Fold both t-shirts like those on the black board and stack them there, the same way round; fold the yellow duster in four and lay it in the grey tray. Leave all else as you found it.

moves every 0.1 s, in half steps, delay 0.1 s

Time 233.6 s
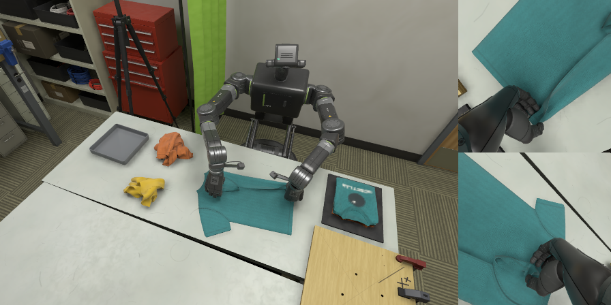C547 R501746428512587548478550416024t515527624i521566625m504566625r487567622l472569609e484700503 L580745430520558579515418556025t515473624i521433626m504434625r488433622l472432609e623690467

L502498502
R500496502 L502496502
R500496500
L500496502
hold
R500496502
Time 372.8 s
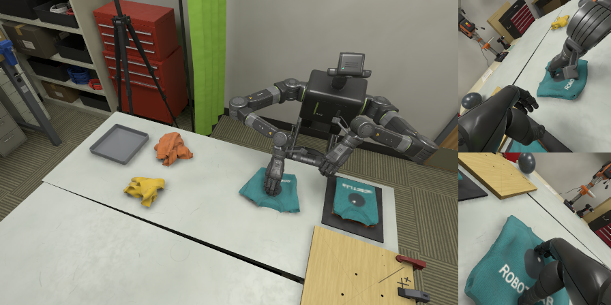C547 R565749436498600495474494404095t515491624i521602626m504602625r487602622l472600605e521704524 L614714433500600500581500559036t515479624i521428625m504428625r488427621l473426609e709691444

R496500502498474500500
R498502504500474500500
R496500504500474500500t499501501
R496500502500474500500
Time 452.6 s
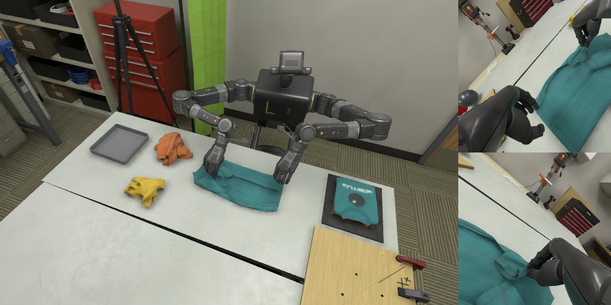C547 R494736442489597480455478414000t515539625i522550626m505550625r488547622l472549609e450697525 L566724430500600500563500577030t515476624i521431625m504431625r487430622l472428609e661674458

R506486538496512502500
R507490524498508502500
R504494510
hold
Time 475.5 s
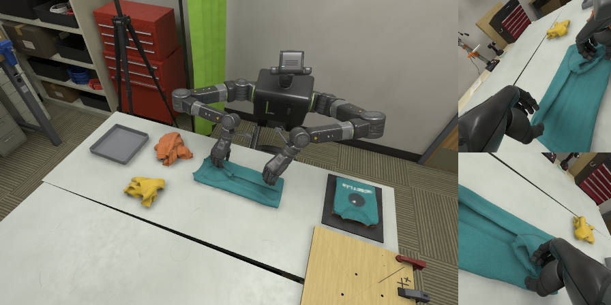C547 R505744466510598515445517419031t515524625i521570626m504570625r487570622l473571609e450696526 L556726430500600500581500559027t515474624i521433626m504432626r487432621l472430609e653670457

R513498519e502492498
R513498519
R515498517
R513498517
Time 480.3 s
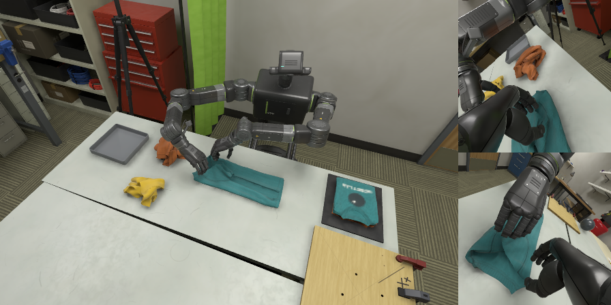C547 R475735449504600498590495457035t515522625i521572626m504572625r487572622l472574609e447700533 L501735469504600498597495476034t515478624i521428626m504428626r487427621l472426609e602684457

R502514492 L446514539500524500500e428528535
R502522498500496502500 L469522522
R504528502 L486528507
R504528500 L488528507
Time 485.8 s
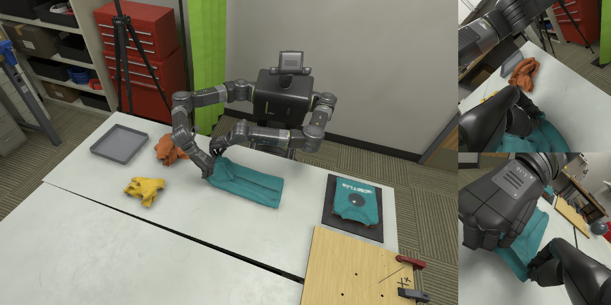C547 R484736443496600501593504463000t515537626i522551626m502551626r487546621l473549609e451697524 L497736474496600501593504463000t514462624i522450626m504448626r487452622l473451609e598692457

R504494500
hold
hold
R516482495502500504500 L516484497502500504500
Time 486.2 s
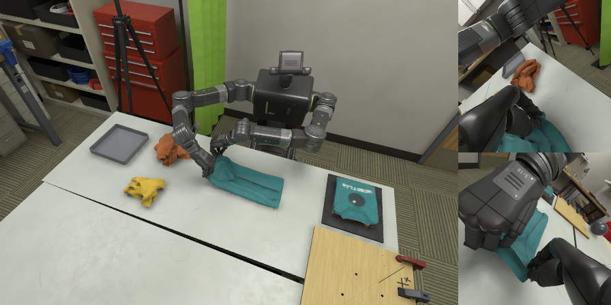C547 R485733443496600502593505463000t515537626i522551626m502551626r487546621l473549609e451696523 L498734473495600502593505463000t514462624i522450626m504448626r487452622l473451609e599692456

R531468489502500508500 L530468493504500510500e537492486
R541456484504500510500 L541456488503500512500
R543456486504500510500 L543456488503500512500
R539456486504500510500 L539458490506500510500
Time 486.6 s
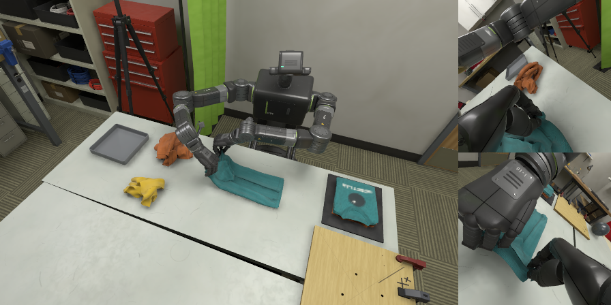C547 R489729441492600503592509463000t515537626i522551626m502551626r487546621l473549609e453693519 L502729472490599503592510463000t514462624i522450626m504448626r487452622l473451609e605690454

R539460486504500508500 L539460488506500510500
R543466484504500508500 L543466486506500510500
R549470482504500510500e534472460 L549472484504500510500
R553474483504500510500e536472460 L551474484506500510500
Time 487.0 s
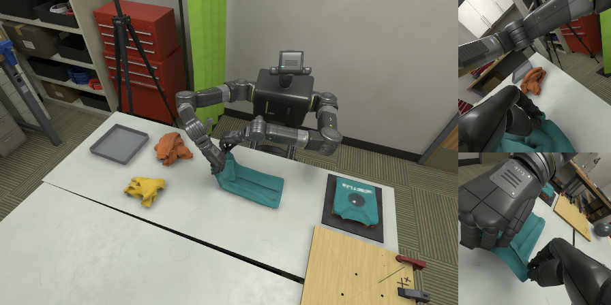C547 R496721438486599506592515463000t515537626i522551626m502551626r487546621l473549609e458689512 L509721469483598507591518463000t514462624i522450626m504448626r487452622l473451609e615690451

R553474481504500510500e538472464 L551474482505500512500
R553476483502500510500 L551476482505500512500
R553476481502500510500 L551478482504500510500
R553486483504500508500 L553486483504500510500
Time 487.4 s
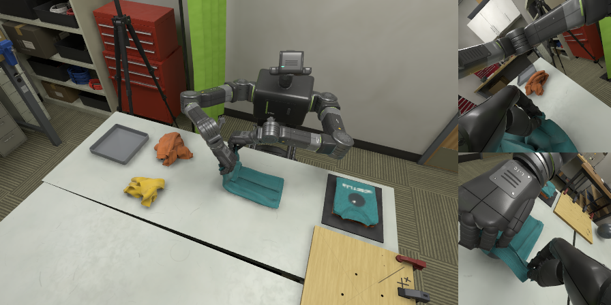C547 R506716434479597508590522463000t515537626i522551626m502551626r487546621l473549609e465683505 L518717465475596510590527464000t514462624i522450626m504448626r487452622l473451609e627693449

R555496481504500508500 L555496481504500510500e560526499
R555502481504500510500 L555504481506500510500e560530501
R557502481504500510500 L555504483506500510500e558532505
R557502481504500510500 L555504483506500510500e558536507
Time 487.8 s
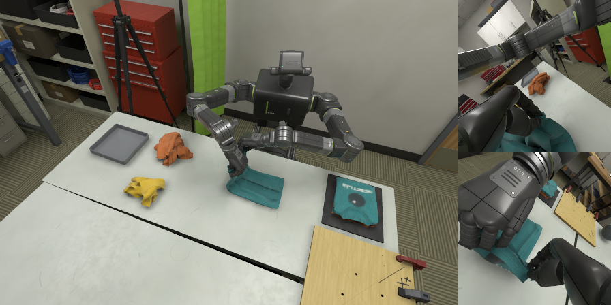C547 R516715430473596511589529464000t515537626i522551626m502551626r487546621l473549609e473680498 L528715461469594512587534465000t514462624i522450626m504448626r487452622l473451609e638698449

R555504481504500510500 L553504481503500512500e556536509
R553512481504498510500 L551512480503500512500e553540513
R551518482502500510500 L551518482505502512500e551544515
R551524484502500510500 L551524484505502512500
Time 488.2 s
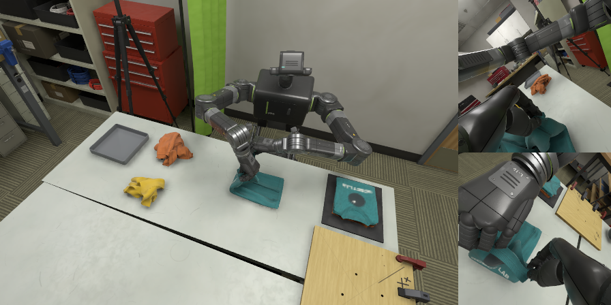C547 R526717426467593514587536465000t515537626i522551626m502551626r487546621l473549609e484678491 L538717457461591515584542466000t514462624i522450626m504448626r487452622l473451609e650705450

R551526484504500510500 L549526484505500512500
R551524482504500510500 L549524482505500512500
R551524482504500510500 L549524482506500510500
R545528484504500510500 L543528486506500510500
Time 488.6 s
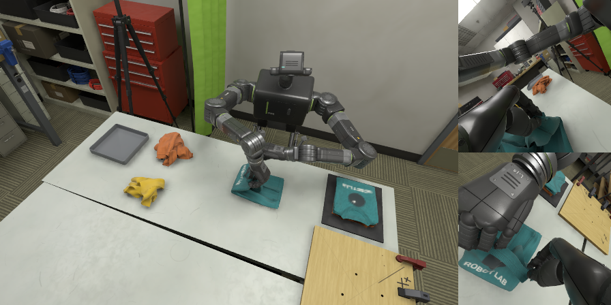C547 R536722422461591516584543466000t515537626i522551626m502550626r487546621l473549609e495679485 L548722454453587518580550468000t514462624i522450626m504448626r487452622l473451609e660714454

R539530488504498510500e561506481 L537532488504500510500
R535532490502500508500 L535534490504500510500
R533532490502500508500 L533534488504500508500
R533534490502500508500 L533534490504500508500
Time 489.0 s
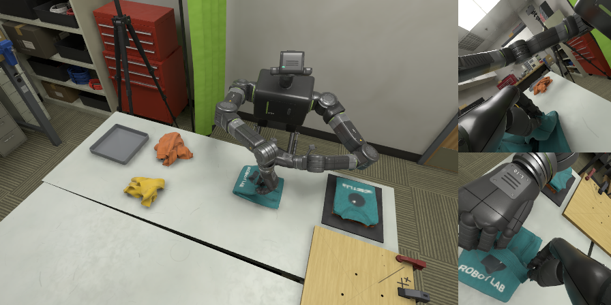C547 R544727419455587518581549467000t515537626i522551626m502550626r487546621l473549609e506681481 L555728450447582521576557469000t514462624i522450626m504448626r487452622l473451609e667721459

R535534488504500508500 L533534488504500508500
R531532489502500508500 L531534489504500510500e521528523
R528534491502500508500 L526536491504500510500e517526521
R524536493502498508500 L524538493504500508500
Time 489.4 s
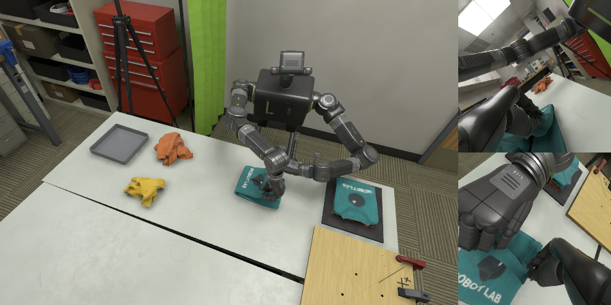C547 R551734416450584520578554468000t515537626i522551626m502550626r487546621l473549609e517685478 L562735448442578523573562471000t513462624i522450626m504448626r487452622l473451609e672727464

R524534493502498506500 L522536493504500508500
R516522497502500504500 L514522497
hold
hold
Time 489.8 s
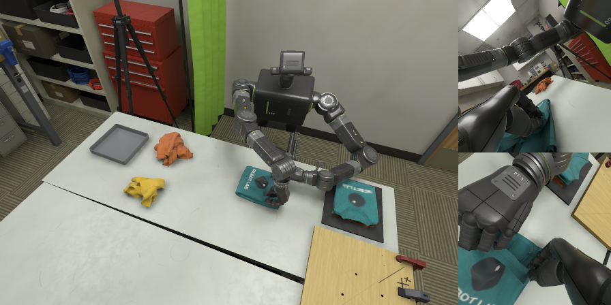C547 R555741414446581521576558470000t515537626i522551626m502550626r487546621l473549609e527689477 L566741446438574525569567473000t513462624i522449626m504448626r487452622l473451609e674732468

hold
L500498502
hold
R498498504
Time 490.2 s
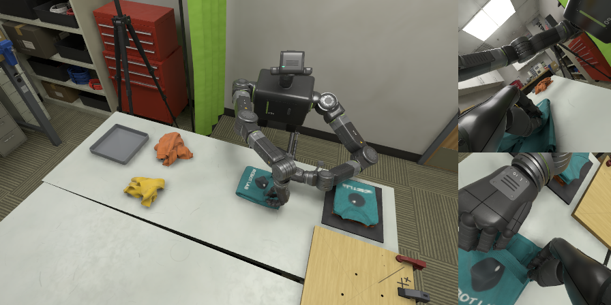C547 R555741414446581522575558469000t515537626i522551626m502550626r487546621l473549609e527689477 L566741446438574525569567473000t513462624i522449626m504448626r487452622l473451609e674732467

R496500506
hold
hold
hold
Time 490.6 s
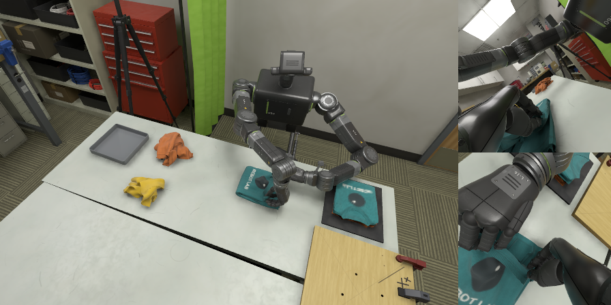C547 R555741414446581522575558469000t515537626i522551626m502550626r487546621l473549609e526689477 L566741446438574525569567473000t513462624i522449626m504448626r487452622l473451609e674732468

Rr500501500 Lt505468485i497519491
R500496502t503526489i498488495m502497497r500506501l498505501 L500498502t504478491i498511495m501504497r500495501l498495501
R500496502500500498500t501505496i500506500m502509499r499513501l498514501 Lt502497497i499494500m500493499r500490500l498486501
R500498502498500498500t500489499i500515500m501516500r500522502l499518501 L502498502t501512500i499485500m500487500r499482500l499478501
R500498504498500498500t500486499i500515500m501514500r500516500l501516500 Lt502515501i499485500m500486499r500486500l501485499
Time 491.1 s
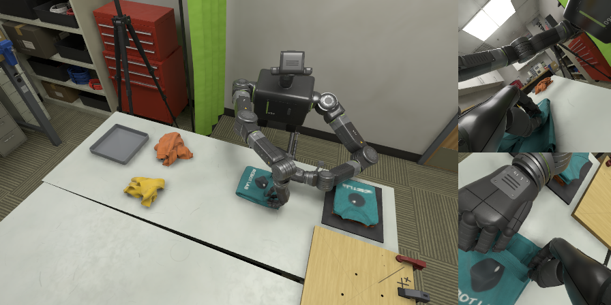C547 R555741414447582522576558470002t515539624i521555626m503556625r487555622l471558610e527689477 L566741446438574525569567473002t514461623i521445626m504443626r487446622l471442610e674732468

R500498502498500498500t500484501i500514499m501511500l501508499 Lt501517501i500486498r501492499
Rt500494500i500506499m501504499l501504499 L500496502t500507500i500494499r501495500l501498499
R500498502500500498500i500501499m500501500 L502498502t500501500i500499500m500499500
R502498504500500498500t500501500
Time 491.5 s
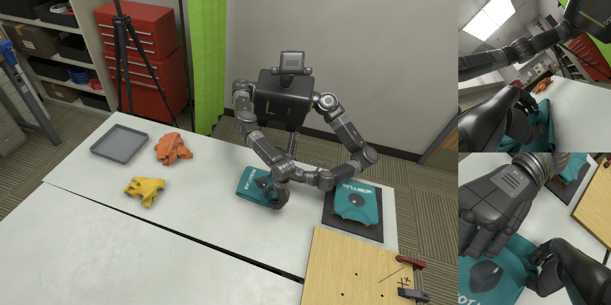C547 R555741414447582521576557469030t515524624i521570625m504569625r487568622l472570609e526689477 L567741446438574525569567473031t515477624i521430625m504431625r488433622l472430609e675732468

R502496504498500496500t500501500 L502498502m500501500r500499500l500499500
R506496502498500494500 L506496498498500496500
R508494498496500494500 L512494497496500494500
R514496497496500494500 L514494495496500490500
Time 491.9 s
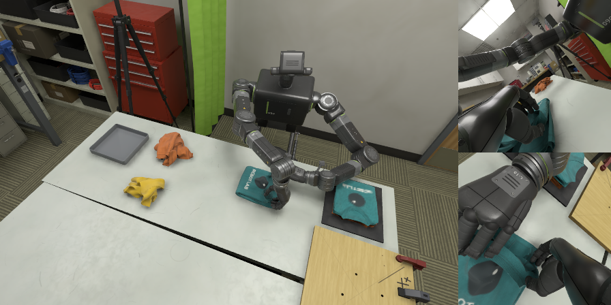C547 R556741413450584520578554469029t515525624i521569625m504568626r487568622l472571609e525689477 L568741446439575524570566472029t515475624i521432626m504432625r487431622l472429609e675732468

R514494497496500492500 L514494497496500490500
R516494497496500492500 L514494497496500490500
R514494499496500492500 L514494497496500490500
R514496499496500492500 L514494497496500490500
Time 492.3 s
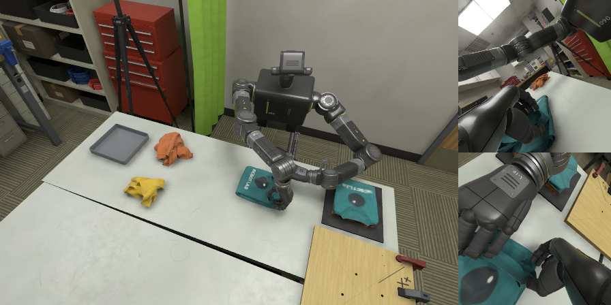C547 R560740412454587518581549467028t515525624i521569625m504568626r487568622l472571609e526689477 L571741444444580523574560471028t515475624i521432626m504432625r487431622l472429609e677729467

R512496497496500492500 L514494497494500490500
R514494497496500492500 L514494497496500490500
R514492499496500492500 L512492497496500490500
R508486500495500488500 L506486498493500486500
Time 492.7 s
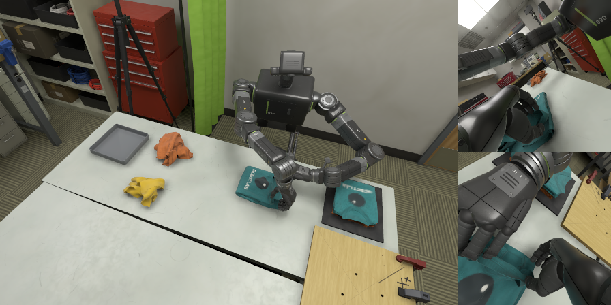C547 R563740411459590516583544466028t515525624i521569625m504568626r487568622l472571609e527690477 L574740443449584520578555469028t515475624i521432626m504432625r487431622l472429609e678726467

R500480502493500482500 L500478502491500478500
R496474504493500480500 L496472504489500473500e489454477
R496472504493500478500 L496472504489500473500e485452477
R498474504491500480500 L498474502489500473500
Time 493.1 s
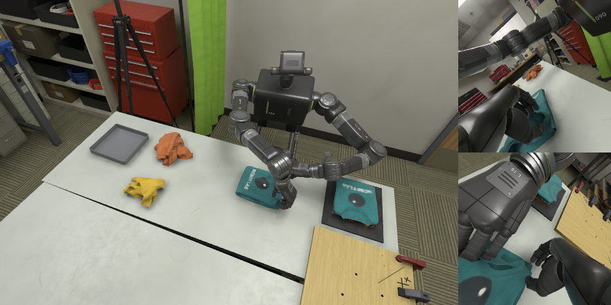C547 R564737410469594512587533465028t515525624i521569625m504568626r487568622l472571609e520689477 L575737443462591515585541466028t515475624i521432626m504432625r487431622l472429609e677720464

R498474504491500480500e454496506 L498474504489500473500
R498476504491500478500e454498506 L496474504489500473500
R494474506493500478500 L500474502491498476500
R483480517495500484500 L514472497495488482500
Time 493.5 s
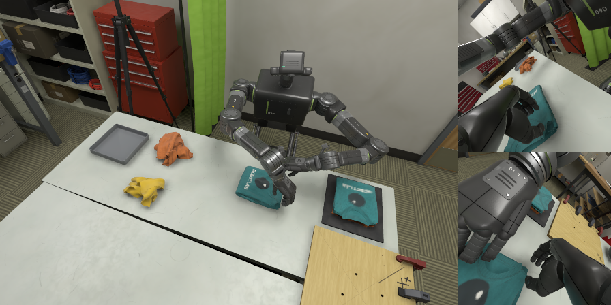C547 R565732410483598506591518463028t515525624i521569625m504568626r487568622l472571609e510688478 L576733443479597508591523464028t515475624i521432626m504432625r487431622l472429609e674711460

R474484533496500490500 L532472494497478486500
R466486542496500494500 L545470488498470490500
R466484542498500494500 L547470488498468492500
R464484540498502494500 L545472486500468492500e537474524
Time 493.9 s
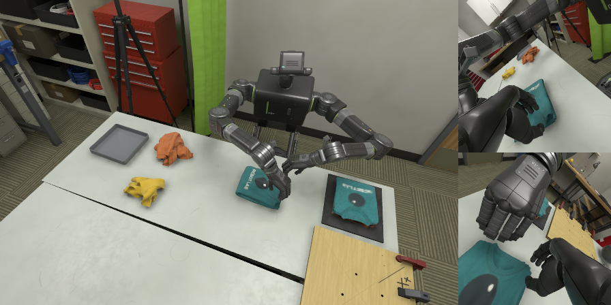C547 R560729416490599503592511463028t515525624i521569625m504568626r487568622l472571609e498689482 L582728440487599504597513478028t515475624i521432626m504432625r488431622l472429609e677706461

R466486538498500492500 L545472488500468490500
R464486540498500492500 L545472488500468490500
R464486540498500494500 L545472488498468490500
R466484540498500494500 L545472486498468492500
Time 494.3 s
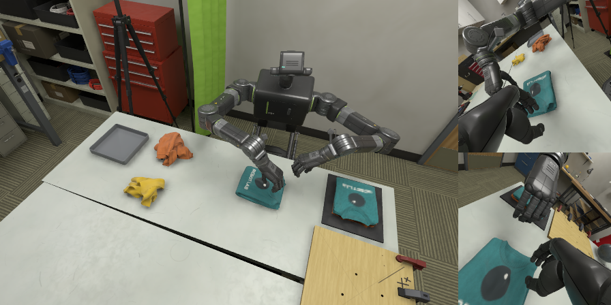C547 R554727423495600502593506462028t515525624i521569625m504568626r487568622l472571609e485689487 L592723437492600501600508500028t515475624i521432626m504432625r488431622l472429609e684701466

R466484540498500494500e452498532 L545472486498468492500
R466486540498500494500 L545474488500468492500
R466486538498500494500 L541474488500470490500
R479490527 L526482493
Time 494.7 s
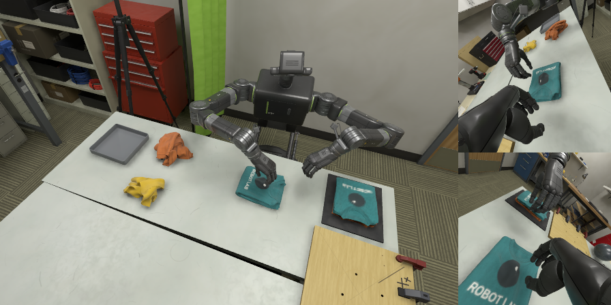C547 R547724431499600500593501462028t515525624i521569625m504568626r487568622l472571609e475689494 L601718434498600500598502522028t515475624i521432626m504432625r488431622l472429609e689697471

hold
L502498500500498500500
R498498500 L500498502
hold
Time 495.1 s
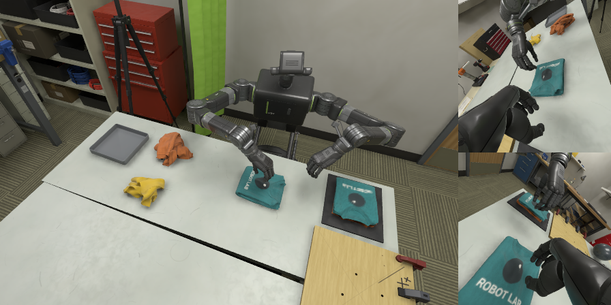C547 R546724433500600500593500462028t515525624i521569625m504568626r487568622l472571609e472690497 L603716433500600500596500528028t515475624i521432626m504432625r488431622l472429609e690696472

hold
hold
L498498502
R500498502 L496498502
hold
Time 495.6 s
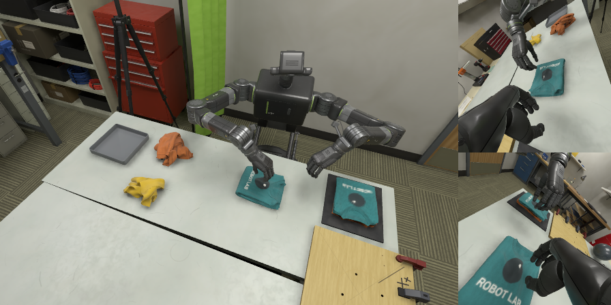C547 R545724433500600500593500462028t515525624i521569625m504568626r487568622l472571609e472690497 L603716433500600500596500528028t515475624i521432626m504432625r488431622l472429609e691696472

hold
hold
R498502506498500498500t500494500i500506500m500506500r500507500l500506500 L514494495500492498500t500505500i500494500m500494500r500494500l500494500
R498508508t500488500i500511500m500512500r501511500l501510500 L529488485500484498500t500506500
R496510508498500496500t500484500i500516500m500514500r501515500l500516500 L537484480498480500500
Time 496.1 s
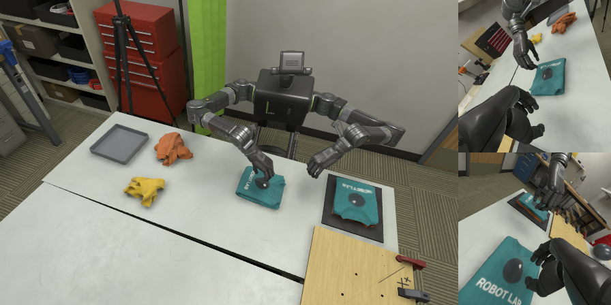C547 R545724433500600500593499462034t515522624i521572625m504572626r487572622l472574609e472690497 L605716432500600500595500531034t515477624i521429626m504429625r487428622l472426609e691696472

R498510508498498496500t500482500i500517500m500516500r500517500l500516499 L537484480498480500500t500502500
R496510508498498496500t500482500i500517500m500518500r500516500l500515497 L537484480500478500500
R496512510498498496500t500485500m500516500r500515499l500511496 L537484480500478500500
R496510508i500508500l500507497 L537484480500478500500e511490515
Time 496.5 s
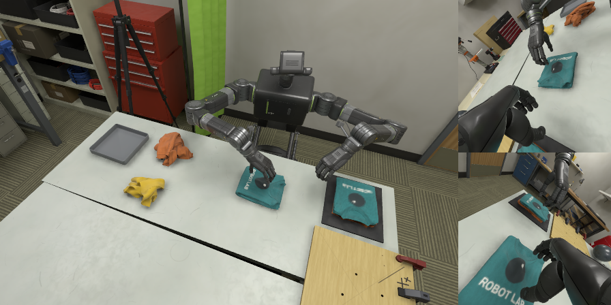C547 R545727434503600499593497463078t515500625i521593625m504593626r488593622l472594607e470692498 L612713428500600500590500544040t515481624i521426626m504426625r487425622l472423609e694696475

R498510510498498496500 L537484480500480500500
R498510510r500502500 L537484480500478500500
R496512510500498496500 L537486480500478500500
R496512508498500496500 L537484480498478498500
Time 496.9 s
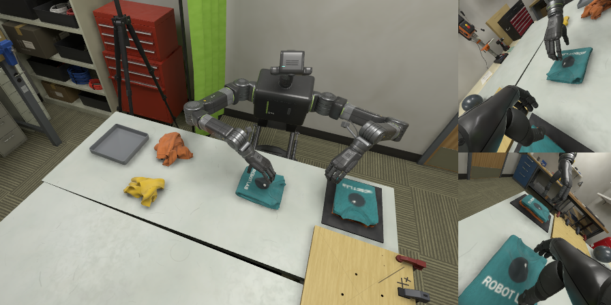C547 R545729436505600498593495464090t515494624i521599625m504599626r488600621l472599605e468695500 L619711423500600500583500556040t515481624i521426626m504426625r487425622l472423609e696694478

R496512508498500496500 L535486482498480498500
R498520508 L523490489
R498526506500498498500 L508494496500494500500
R500532504
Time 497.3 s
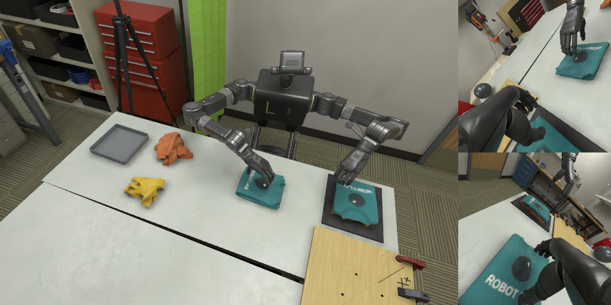C547 R545733437507600497593492465090t515494624i521599625m504599626r488600621l472599605e466697501 L625709420500600500576500565040t515481624i521426626m504426625r487425622l472423609e698694480

R500532502 L498498502500500500500
R500532504e500510500
R498530504
R498526504
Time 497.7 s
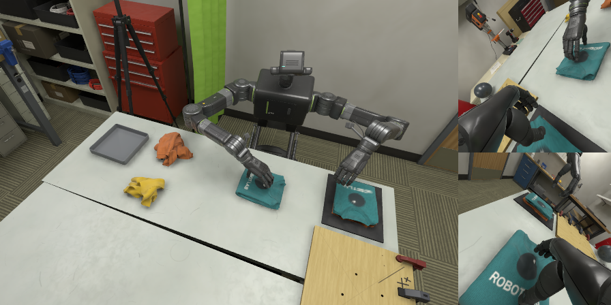C547 R545739437507600497593492465090t515494624i521599625m504599626r488600621l472599605e466701501 L625709420500600500576500565040t515481624i521426626m504426625r487425622l472423609e698694480

R498524502
R500520502
R500520502
R500520502
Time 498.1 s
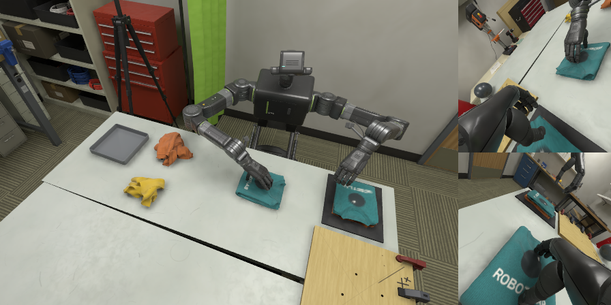C547 R545744437508600497593492465090t515494624i521599625m504599626r488600621l472599605e466703502 L625709420500600500576500565040t515481624i521426626m504426625r487425622l472423609e698694480

R498520502
R498520502
R498518502
R500512502
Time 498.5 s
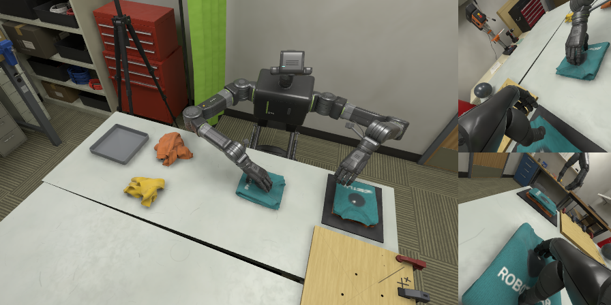C547 R545748437508600497593492465090t514494624i521599625m504599626r488600621l472599605e466705502 L625709420500600500576500565040t515481624i521426626m504426625r487425622l472423609e698694480

Rt501500500
R498506504
Rt501501500m500500499
L498496502
Rt502501500i500501500
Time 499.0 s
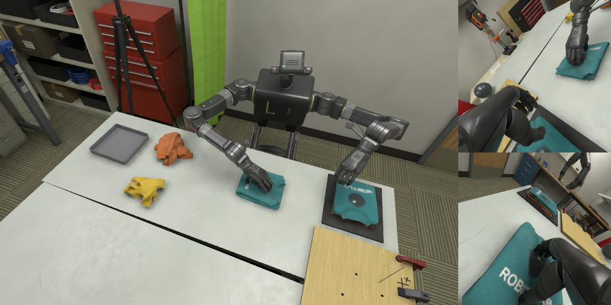C547 R545749437507600497593492465090t514494624i521599625m504599625r488600621l472599605e466705502 L625709420500600500576500565040t515481624i521426626m504426625r487425622l472423609e698694480

hold
L498494502
Rt502501501
Rm500500501
hold
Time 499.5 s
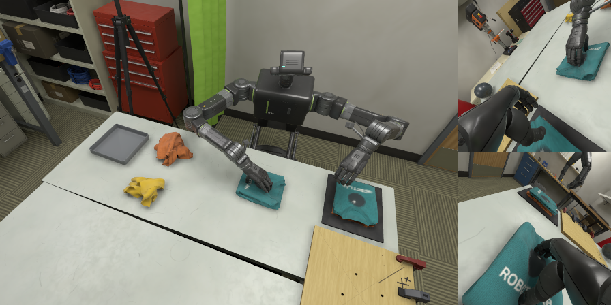C547 R545749437507600497593492465091t514494624i521600625m504600625r488600621l472599605e466705502 L625709420500600500576500565040t515481624i521426626m504426625r487425622l472423609e697694480

Ri500499500
hold
R504506502500506498500t503501500
R510506500500514498500
R518506501500522498500i499500500
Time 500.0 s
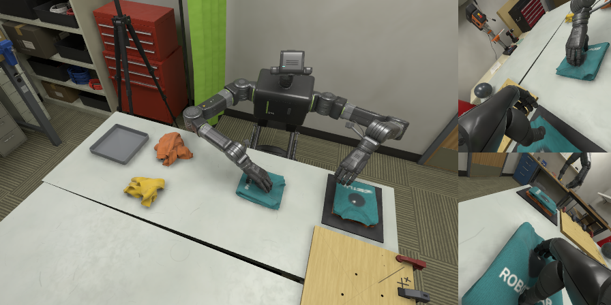C547 R545749437507600497593492463091t514493624i521599625m504599626r488600621l472599605e466705502 L625708420500600500576500565040t515481624i521426626m504426625r487425622l472423609e697694480

R522504501500526498500m500500499
R522504501500526498500t503504501e502484496
R520504501500526498500
R520504501498526498500
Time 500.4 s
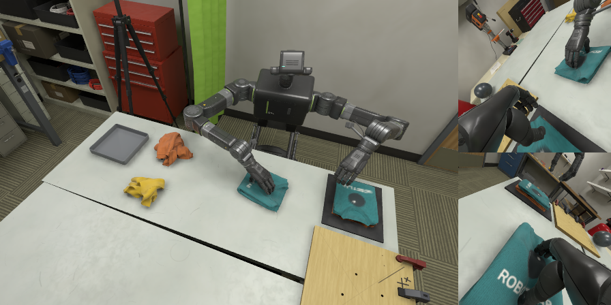C547 R549749436506600496585493448092t515492624i520599625m504599625r488600621l472599605e466703501 L625709420500600500576500565040t515481624i521426626m504426625r487425622l472423609e697694480

R522504501498526498500t502505501i501500500
R522504501500524498500
R522504501500524498500
R522504501498526500500t502505501
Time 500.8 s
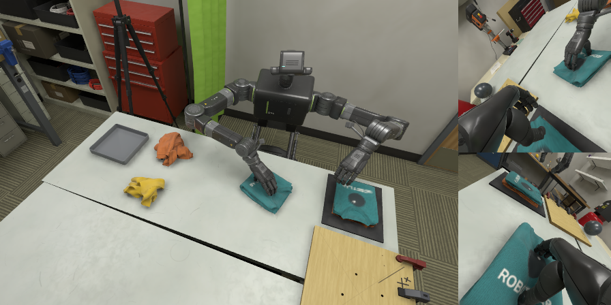C547 R553749436506600495576493435090t516494624i521599625m504599625r488600621l472599605e468700500 L625708420500600500576500565040t515481624i521426626m504426625r487425622l472423609e697694480

R522504501498526500500
R522504499498526498500t501504501
R520504499500526498500
R522504499498526498500i500501500
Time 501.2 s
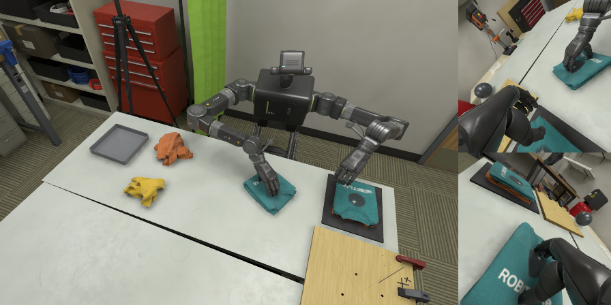C547 R557749435504600494563493423090t515494624i521599625m504599625r488600621l472599605e471698497 L625708420500600500576500565040t515481624i521426626m504426625r487425622l472423609e697694480

R522504501498526498500
R522504501498526498500e525500481
R522504501500526498500m500500501
R522504499498526500500
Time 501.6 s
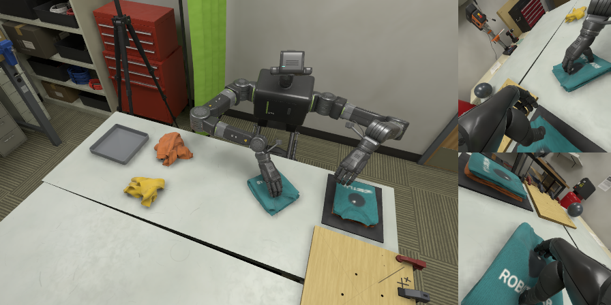C547 R561749434504600494549493413090t514495624i521600625m504599625r488600621l472599605e475698494 L625708420500600500576500565040t515481624i521426626m504426625r487425622l472423609e697694480

R522504499498526500500t503503501
R522504501498526500500i500499501
R520504501498526498500
R520504501498526498500t504502501i500499500
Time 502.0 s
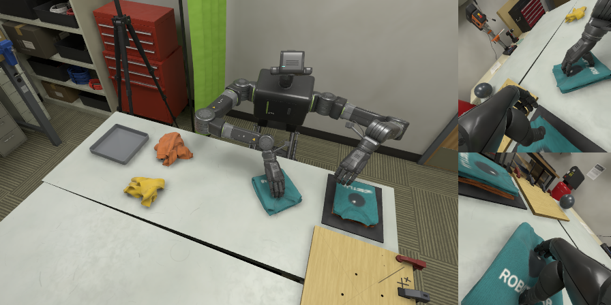C547 R565749434502600493534493406090t514495625i521600626m504599626r488600621l472599605e481698489 L625708420500600500576500565040t515481624i521426626m504426625r487425622l472423609e697694480

R522504499498526500500
R522504499498524500500
R522504499498526500500
R520506499498526500500e541500482
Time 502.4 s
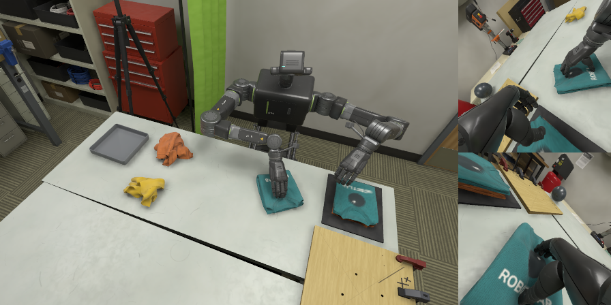C547 R569749433501600493518493402090t515494625i521599625m504599626r488600621l472599605e487698486 L625708420500600500576500565040t515481624i521426626m504426625r487425622l472423609e697694480

R522506501498526500500
R520504501498526500500
R522506501498526500500m500500499
R522506499498526500500
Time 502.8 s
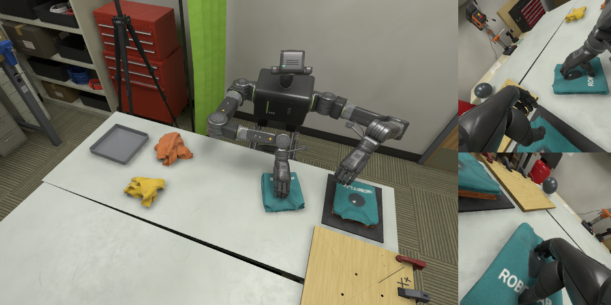C547 R573749433500600493501493400090t515495625i521599625m504599626r488600621l472599605e495698482 L625708420500600500576500565040t515481624i521426626m504426625r487425622l472423609e697694480

R522504499498526500500
R520504499498526500500
R520504499498526500500t503502500m500500501
R522504499498526500500
